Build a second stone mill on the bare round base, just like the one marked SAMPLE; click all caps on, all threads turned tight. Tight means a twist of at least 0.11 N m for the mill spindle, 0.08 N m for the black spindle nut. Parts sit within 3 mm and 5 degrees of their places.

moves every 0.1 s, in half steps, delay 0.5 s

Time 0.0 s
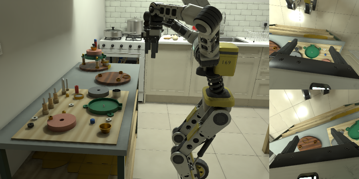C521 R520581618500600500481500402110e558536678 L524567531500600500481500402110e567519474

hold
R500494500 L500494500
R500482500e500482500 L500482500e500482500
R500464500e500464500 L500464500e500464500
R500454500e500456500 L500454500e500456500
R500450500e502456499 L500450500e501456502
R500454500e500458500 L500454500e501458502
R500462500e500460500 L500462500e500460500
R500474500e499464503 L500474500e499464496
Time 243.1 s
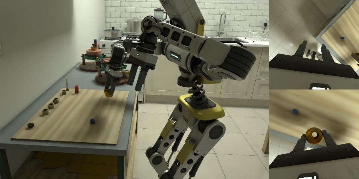C521 R465615527477596488457500590057e477572605 L498575437473595486453500588051e570542405

R498470608502528499500
R500470608500528500500
R500470608500528500500
R498470608502528499500
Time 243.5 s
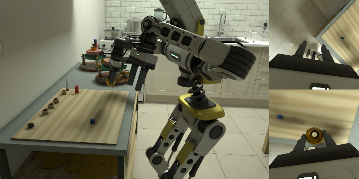C521 R465609550475596493477501597057e487569624 L498575437473595486453500588051e570542405

R498470608502528499500
R497470607500528500500
R500470608500528500500
R500470608500530500500
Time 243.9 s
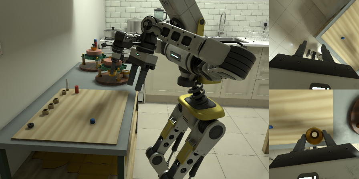C521 R465603574474597499498500600057e502566641 L498575437473595486453500588051e570542405

R497470607500530500500
R497470607502528499500
R500470608502528499500e537504511
R500472608501528502500e531506507
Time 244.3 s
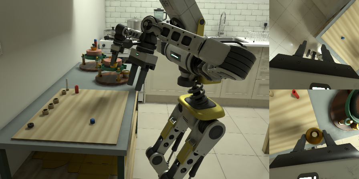C521 R464596598475597505519500598057e519564651 L498575437473595486453500588051e570542405

R499474606501526502500
R499478601502526499500
R501486584502522499500
R500496560502516499500
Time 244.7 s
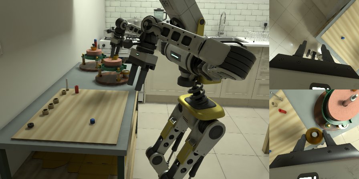C521 R464590621477597510540500592057e532563655 L498575437473595486453500588051e570542405

R499502537503510501500
R498506518
R500504506500502500500
hold
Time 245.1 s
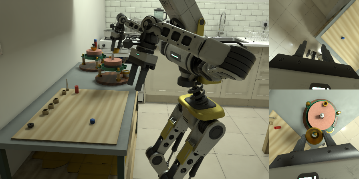C521 R464584645479597514558501582057e537564656 L498575437473595486453500588051e570542405

hold
hold
R482500509
R468504521
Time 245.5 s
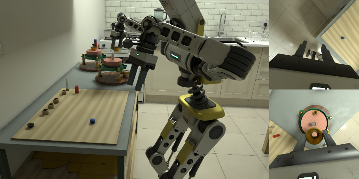C521 R465584654480597517564500577057e539564656 L498575437473595486453500588051e570542405

R465510525
R472516522501500502500
R484520513
R495524504
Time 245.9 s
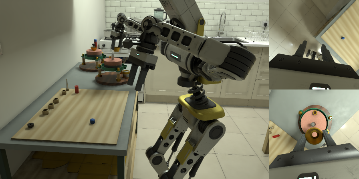C521 R464584654480597517565500576057e539563656 L498575437473595486453500588051e570542405

R500526500
R500524500
R500520500
R500516500
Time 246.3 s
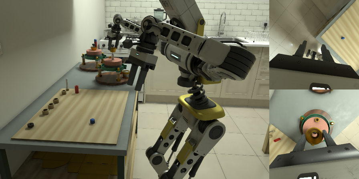C521 R458587659480597517565500576057e534563656 L498575437473595486453500588051e570542405

hold
hold
hold
R499512498
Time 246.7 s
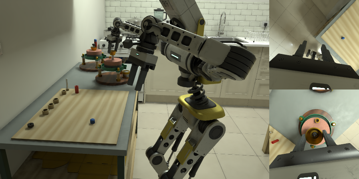C521 R457593660480597517565500576057e536563656 L498575437473595486453500588051e570542405

R499526498
R500530500
R502526499
R500520500
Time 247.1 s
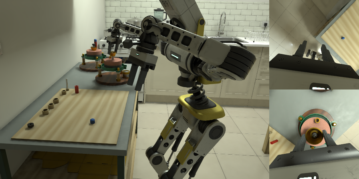C521 R457594660480597517565500576057e537563656 L498575437473595486453500588051e570542405

R500514500500500500513
hold
hold
hold
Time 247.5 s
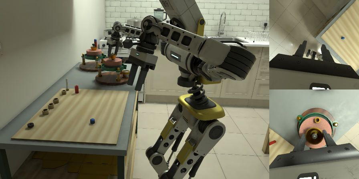C521 R457600660480597517565500576057e538563656 L498575437473595486453500588051e570542405

R500496500
R500480500
R500464500e487508501
R500452500
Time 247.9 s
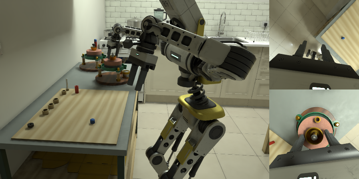C521 R457602659480597517565500576070e539563656 L498575437473595486453500588051e570542405

R497448497
R484456491502498499500
R464466484503494501500
R439478470501488504500
R426488465503486503500
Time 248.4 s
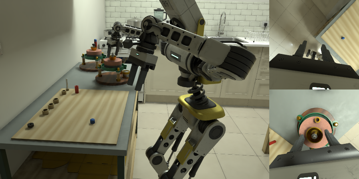C521 R457597659480597517565500576070e537564656 L498575437473595486453500588051e570542405

R436494467503488501500
R452498476501492502500
R471500486501494504500
R484500491
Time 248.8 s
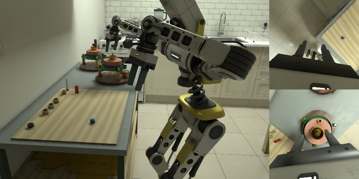C521 R453588658479596517563500578070e531564655 L498575437473595486453500588051e570542405

R491500495
hold
hold
hold
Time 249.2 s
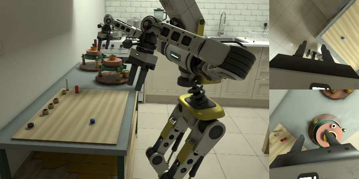C521 R440587651476596516556500583070e518564651 L498575437473595486453500588051e570542405

hold
hold
B500500506
B500500517
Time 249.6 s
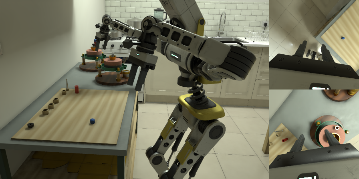C521 R437587650475595516555500584070e516564650 L498575437473595486453500588051e570542405

B500500529
L501500497 B500500540
R499500498 B500500550
R499500496 L502500499 B500500558
B500500565
R499500498500498500500 B500500571
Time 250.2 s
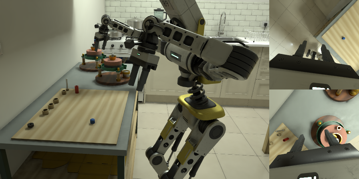C521 R434587645475595515552500585070e511564647 L501575435474595485450500587051e576542405

B500500576
B500500577
L502500499 B500500577
B500500574
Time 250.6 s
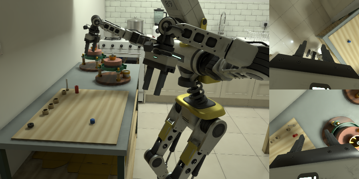C521 R420587625473595512540500592070e497564638 L515575426476595482439500579051e591542406

L500500500 B500500571
B500500565
B500500558
B500500548
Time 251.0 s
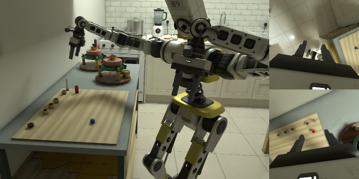C521 R403587587471596505517500598070e475564618 L541575415480595477423500564051e619542413

R499500503 L498500501 B500500538
B500500527
R499500503 B500500516
R500500504500502500500 L498500501
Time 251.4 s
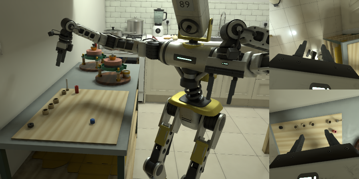C521 R395587549470596499496500600070e459564594 L567575410486595473411500546051e644542425

hold
hold
hold
hold
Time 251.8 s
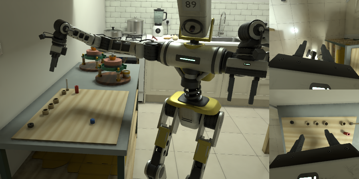C521 R394587526471595495483500599070e452564579 L583575410490595471406500534051e657542435

R497512486499500503500
R491526471498498505500
R487546451499496509500
R483560436499494513500
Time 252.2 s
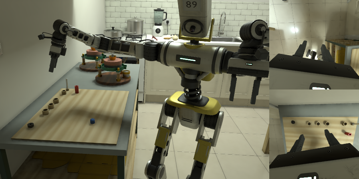C521 R394587526471595495484500599070e452564579 L583575410490595471406500534051e657542435

R480566428497494514500
R480566428495494515500
R479568426497494514500
R479566426497494514500
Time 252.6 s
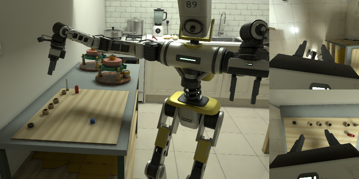C521 R392592520467594494483500598070e452565577 L583575410490595471406500533051e657542435

R479568426495494515500
R480568428495494515473
R482568434497494514500
R485562439496496512500
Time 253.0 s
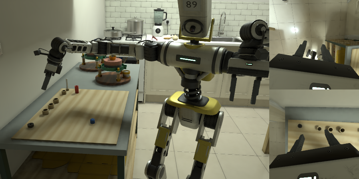C521 R389605506459591491478500598070e450567572 L583575410490595471406500533051e657542435

R488552453496496510500
R492540469
R493524483
R497514493499500503500
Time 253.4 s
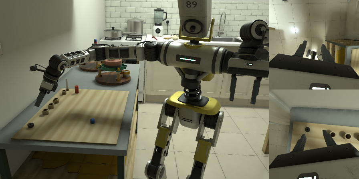C521 R384622489449585487474499596043e448574558 L583575410490595471406500533051e657542435

R499506498
hold
hold
R485510495
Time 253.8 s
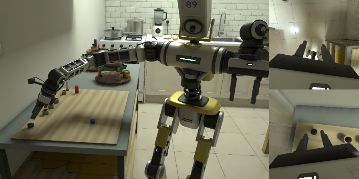C521 R382630481446583484472500596043e448578552 L583575410490595471406500533051e657542435

R472522494
R476536494
R488542496
R495536498
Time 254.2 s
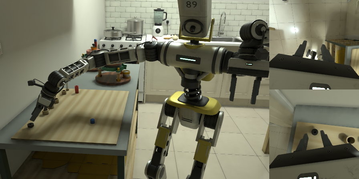C521 R382632481445582484472500596043e448579551 L583575410490595471406500533051e657542435

R497522499
R500510500
hold
hold
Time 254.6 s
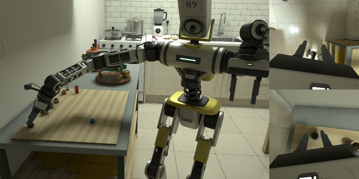C521 R377639479445582484472500596043e449582546 L583575410490595471406500533051e657542435

R500500500500500500460
R500500500500500500460
R500500500500500500474
hold
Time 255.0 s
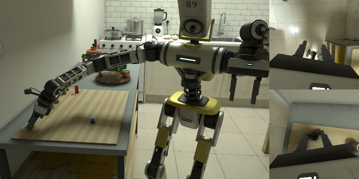C521 R377642479445582484472500596043e449583545 L583575410490595471406500533051e657542435

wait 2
R501484502
R505468507
R515454522500502500500e492470540
R525446542500506500500e495468562
R536446559499508498500e499470578
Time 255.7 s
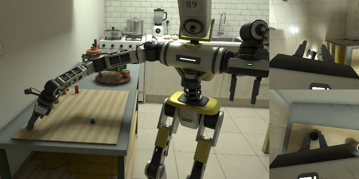C521 R377642479445582484472500596026e449583545 L583575410490595471406500533051e657542435

R545452570499508498500
R547460576500510500500
R548464578502510499500
R547468576501510497500
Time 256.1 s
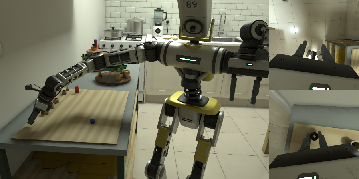C521 R378636481445582484472500596026e448580550 L583575410490595471406500533051e657542435

R545474570499510498500
R537486556500508500500
R525496542502506499500
R514504525
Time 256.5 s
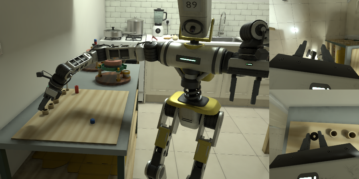C521 R387625496443581487479500598026e449573568 L583575410490595471406500533051e657542435

R506506510
R501506504500502500500
hold
hold
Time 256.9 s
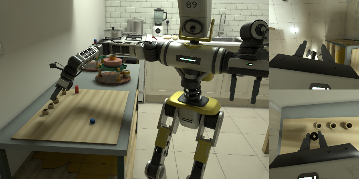C521 R398619511443581491486500599026e455567584 L583575410490595471406500533051e657542435

hold
B500500496
B500500486
B500500473
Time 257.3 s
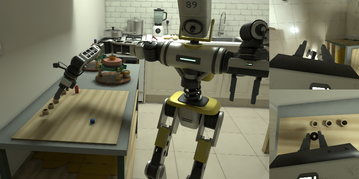C521 R399620514443582493487500599026e455567585 L583575410490595471406500533051e657542435

R499500503 L498500501 B500500459
R500500504 B500500447
L498500501 B500500437
R501500502 L498500501 B500500431
B500500427
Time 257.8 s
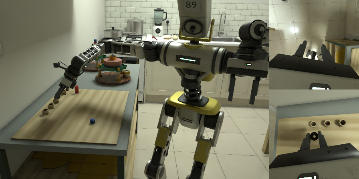C521 R399620517443582494489500599026e456567587 L581575410489595472406500535051e656542434

B500500427
B500500430
B500500437
B500500445
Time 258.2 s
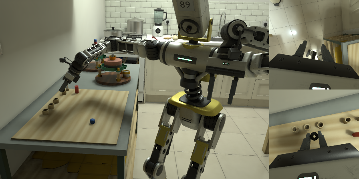C521 R398620544443582503504500600026e466567605 L562575411485595474413500549051e639542422

B500500456
R499500498 B500500469
B500500484
R499500496 L503500497
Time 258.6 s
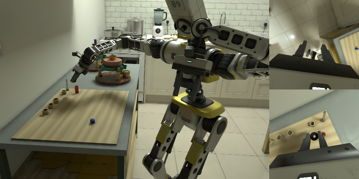C521 R407620587445582516528500596026e489567631 L532575418479595478427500569051e608542409

hold
R499498498
hold
hold
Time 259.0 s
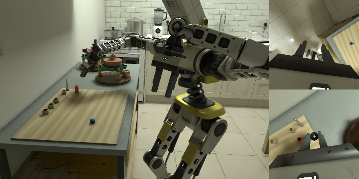C521 R414620606447582522539500592026e499567639 L520575423477595480436500576051e596542407

hold
R504484505
R512466515500504500500
R530450533500508500500
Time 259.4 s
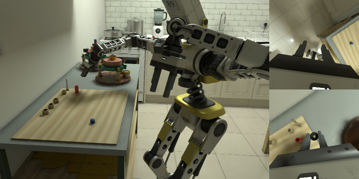C521 R414620606447582523540500592026e499567639 L519575423477595481436500577051e596543407

R546442551500512500500
R557444562500514500500
R561450566500514500500
R561454568499516498500
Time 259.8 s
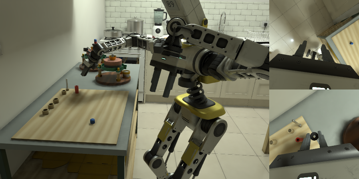C521 R415618607447582523540500592026e499567639 L519575423477595481436500577051e596543407

R562456570499516498500
R564458569500516500500e575488516
R564460569500516500500
R564460569502516499500
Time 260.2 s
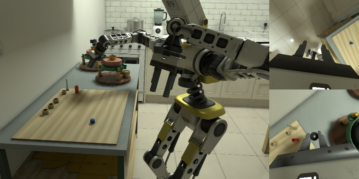C521 R425606618449582528548500588026e510562644 L519575423477595481436500577051e596542407

R565460571502516499500
R561464568500516500500
R557470563499516498500
R547480553500512500500e545502495
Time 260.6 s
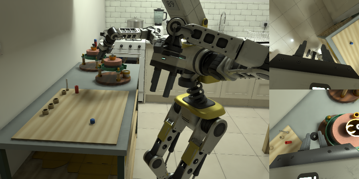C521 R439596633453582533558501581026e527557649 L519575423477595481436500577051e596542407

R534490538500508500500
R522500523500506500500
R511504511
R503504503
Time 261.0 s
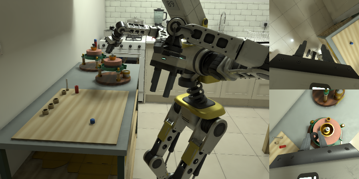C521 R453588648457582539567500574026e543555649 L519575423477595481436500577051e596542407

hold
hold
R492502512
R483506522
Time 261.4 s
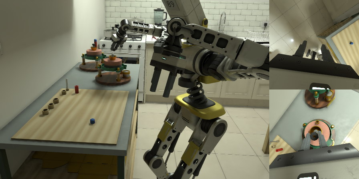C521 R460586656460582541572500570026e551555648 L519575423477595481436500577051e596543407

R483512522501500497500
R487514516
R492514507
R496514501
R500516500
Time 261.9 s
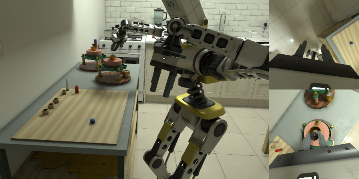C521 R460587657460582541572500570026e551555648 L519575423477595481436500577051e596543407

R500514500
R500516500
R500512500
hold
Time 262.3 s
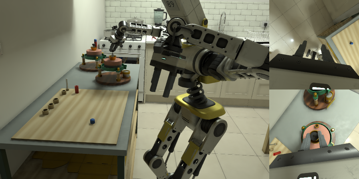C521 R457590660461582542572499570026e549555649 L519575423477595481436500577051e596543407

hold
R501504502500514500500
R501504502500528500500
R501504502500532500500e467498502
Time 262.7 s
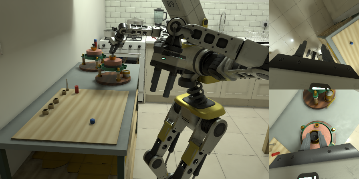C521 R457593660461582542572499570026e549555649 L519575423477595481436500577051e596543407

R501504502499532498500
R501504502499534498500
R501504502500532500500
R500504500498520501500
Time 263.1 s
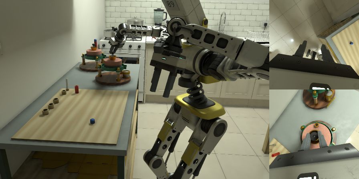C521 R457593660463582544576499565026e547554649 L519575423477595481436500577051e596543407

hold
hold
R500504500500500500514
hold
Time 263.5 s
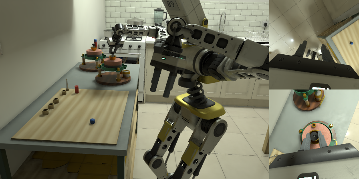C521 R457593661474582551588499547026e542554649 L519575423477595481436500577051e596543407

hold
hold
R500500500497494499500
R497500499491462495500e530510501
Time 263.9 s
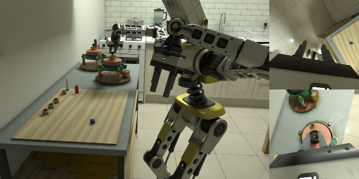C521 R457593661478582553592500539026e539554649 L519575423477595481436500577051e596543407

R497502497487428490500
R499500496486414486500
R500500496485412484500e530518499
R499500496489410483500
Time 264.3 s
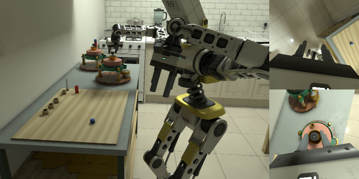C521 R457594660478582553592500540040e540554649 L519575423477595481436500577051e596543407

R499502498493410481500
R500502496496410480500e472514505
R502502495501410480500
R501502497505410479500
